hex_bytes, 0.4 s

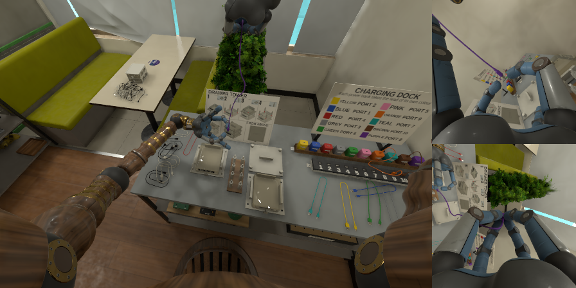R 76 191 566, 1 70 72, 72 -50 47, 11, tips 0 -19 178, 14 -1 179, 1 12 179, -16 -1 179. L 54 608 511, 90 -17 -39, -38 9 -92, 24, tips 0 22 163, 143 0 160, 0 -22 163, -146 0 158. Base. Head 0 54. Camera 885, 0 81 58, 100 0 0

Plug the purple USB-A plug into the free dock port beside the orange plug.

800802806800800800FF98008008008008008008008008008008008007F97FE85E800800800F2B8007A5800800800800800846803800800800800800800800800
